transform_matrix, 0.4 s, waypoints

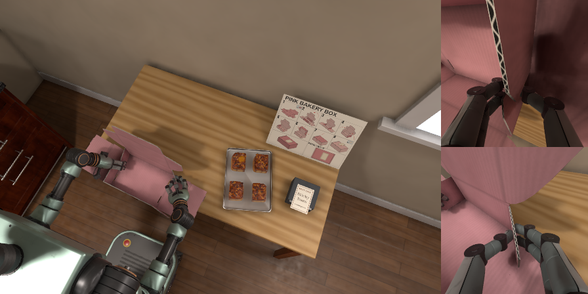R 491 -135 859, 67 51 -53, 61 -80 0, 0, tips 0 -8 144, 12 5 146, -12 7 146. L 470 137 842, 34 -37 -86, 12 93 -35, 0, tips 0 8 144, 12 -9 147, -12 -6 146. Base. Camera 213 -458 2208, 35 14 -93, 38 -93 1
right matrix: 0.422 0.606 0.675 0.491 0.320 -0.796 0.514 -0.135 0.848 -0.001 -0.530 0.859; gripper: 0.000; thumb: 0.000 -0.008 0.144; index: 0.012 0.005 0.146; middle: -0.012 0.007 0.146
left matrix: -0.933 0.123 0.339 0.470 -0.014 0.927 -0.375 0.137 -0.360 -0.354 -0.863 0.842; gripper: 0.000; thumb: 0.000 0.008 0.144; index: 0.012 -0.009 0.147; middle: -0.012 -0.006 0.146
base: 0.000 0.000 0.000

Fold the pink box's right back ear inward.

right matrix: 0.423 0.608 0.672 0.491 0.322 -0.794 0.516 -0.134 0.847 -0.002 -0.531 0.858; thumb: 0.000 0.010 0.134; index: 0.012 -0.010 0.138; middle: -0.012 -0.010 0.138
left matrix: -0.933 0.124 0.337 0.471 -0.013 0.926 -0.377 0.137 -0.359 -0.356 -0.863 0.841; gripper: 0.016; thumb: 0.000 0.019 0.144; index: 0.012 -0.019 0.146; middle: -0.012 -0.018 0.146
